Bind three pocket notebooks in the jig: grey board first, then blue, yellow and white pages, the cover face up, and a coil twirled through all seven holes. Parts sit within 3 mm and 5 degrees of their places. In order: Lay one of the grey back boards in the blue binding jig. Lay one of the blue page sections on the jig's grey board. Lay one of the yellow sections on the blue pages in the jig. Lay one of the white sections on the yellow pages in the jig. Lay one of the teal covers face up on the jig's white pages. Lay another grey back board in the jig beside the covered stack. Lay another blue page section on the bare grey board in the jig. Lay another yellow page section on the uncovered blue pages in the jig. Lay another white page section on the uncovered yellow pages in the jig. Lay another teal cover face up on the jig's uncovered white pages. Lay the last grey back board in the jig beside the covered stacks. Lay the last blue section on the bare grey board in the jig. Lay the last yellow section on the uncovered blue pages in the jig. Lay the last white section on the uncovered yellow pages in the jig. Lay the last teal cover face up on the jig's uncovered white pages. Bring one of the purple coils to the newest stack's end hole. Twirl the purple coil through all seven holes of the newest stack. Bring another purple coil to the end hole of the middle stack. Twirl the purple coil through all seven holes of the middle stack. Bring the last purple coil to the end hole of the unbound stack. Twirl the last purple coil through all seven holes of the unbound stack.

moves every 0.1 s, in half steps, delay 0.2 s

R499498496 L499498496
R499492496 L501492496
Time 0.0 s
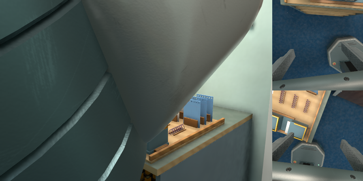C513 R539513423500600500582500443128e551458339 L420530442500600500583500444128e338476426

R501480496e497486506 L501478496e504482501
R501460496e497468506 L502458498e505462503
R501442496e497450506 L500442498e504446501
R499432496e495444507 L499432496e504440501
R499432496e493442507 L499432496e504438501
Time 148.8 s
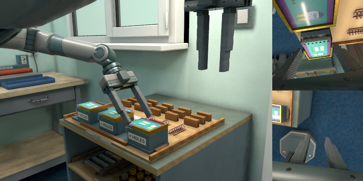C513 R543521380500600500569500428040e561451297 L502569435546574452573500569085e391506492

Le491584481
Le497586476
Le500584474
Le502586469
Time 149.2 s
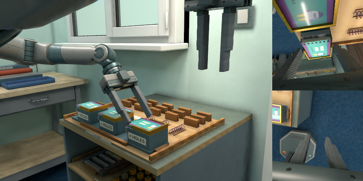C513 R543521380500600500569500428040e561451297 L502569435546574452572500569085e389519489

Le506586467
Le509586462
Le512586458
Le516586453
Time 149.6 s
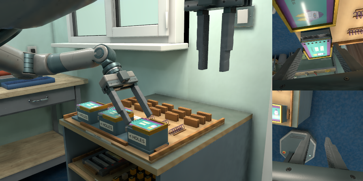C513 R543521380500600500569500428040e561451297 L502569435546574451573500569085e389533484

Le519584451
Le523584446
L498500500502500500500e528582442
L498498500e530576441
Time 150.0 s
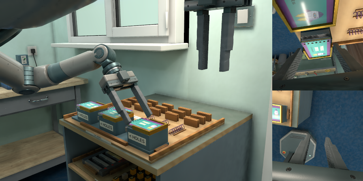C513 R543521380500600500569500428040e561451297 L502569435546574451572500569085e391546477

L496482501e528548458
L495464505
L490438517510502501500
L486424532524508499500
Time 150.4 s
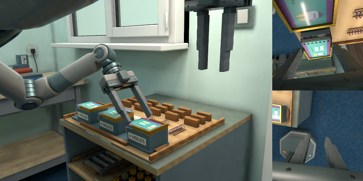C513 R543521380500600500569500428040e561451297 L502568435546575452573500569085e395555470

L483434553546514498500
L486460571564520497500
L487484579578524497500
L489498584585528498500
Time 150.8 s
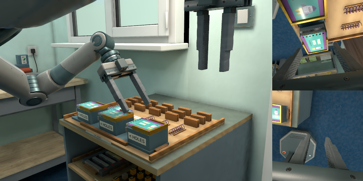C513 R543521380500600500569500428040e561451297 L500557441545581462576489565085e398546476

L491502582587528498500
L493500578587528498500
L495498567587526498500
L498492557587526498500
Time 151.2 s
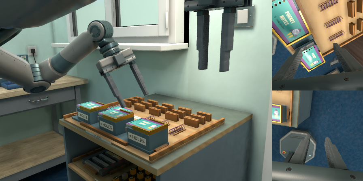C513 R543521380500600500569500428040e561451297 L498557454542591495583463542085e400536481

L502488544587526498500
R498500500 L505486534586528496500
R498506512 L509482519586528496500
R496516529 L511480507586528496500e528486498
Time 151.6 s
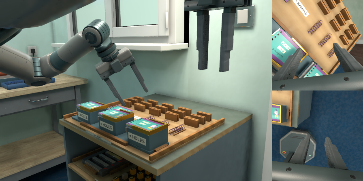C513 R543521380500600500569500428040e561451297 L498556463545584532587451507085e402532482

R496532557 L515474494586528496500
R493548582 L516472484586526496500
R493564606 L515472474584528496500e538508483
R491574622 L511474466584526496500e536510483
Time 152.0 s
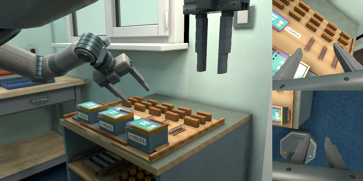C513 R543524385500600500569500428040e562452305 L501554464553561559584455470085e406530482

R490578633 L504476453586528496500e534512481
R489580637 L493482438584526496500e521538475
R489582637 L472500415574524496500e498580460
R491582637 L449520396558520496500e471622439
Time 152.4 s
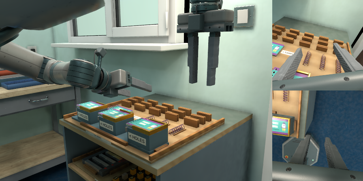C513 R542536405499600499569500428040e560458326 L503550459564528572577476441085e412533479

R491582637 L427538385542514496500e445652421
R491582637 L413548383526508498500e418668400
R490586633 L407558386516504498500e391672384
R491590626 L406562392510502499500e369662371
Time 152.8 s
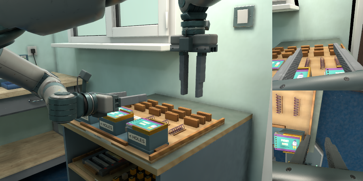C513 R540549427499600499569500428040e554467348 L495554443572505570570496428085e406554468

R493592612 L409566400e356640367
R493590598 L415566409e352614367
R496578575 L429558425504500497500e369582385
R497560553 L446544443e394554408
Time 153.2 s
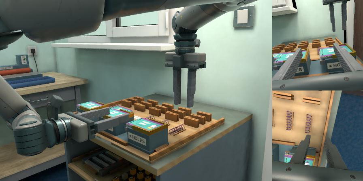C513 R539564447499600499569500428040e545479366 L481564426573502569569500427085e385578447

R500536532 L467526464e431530443
L483512482
hold
hold
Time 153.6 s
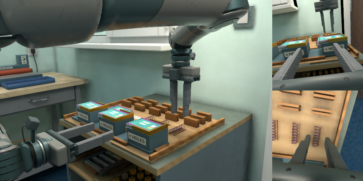C513 R538573456499600499569500428040e539486373 L473571417573500569569500427085e371585435

hold
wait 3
R499498496
hold
hold
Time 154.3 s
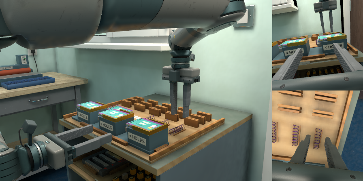C513 R538574456500600500569500428040e539486373 L472571417573500569569500427085e371585435

hold
R499512496
R499530496
R499548494
R499558496502500500500
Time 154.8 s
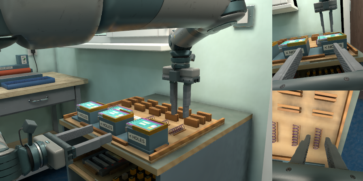C513 R538575456500600500569500428040e539487373 L472571417573500569569500427085e371585435

R499558496
R499550496
R499532496
hold
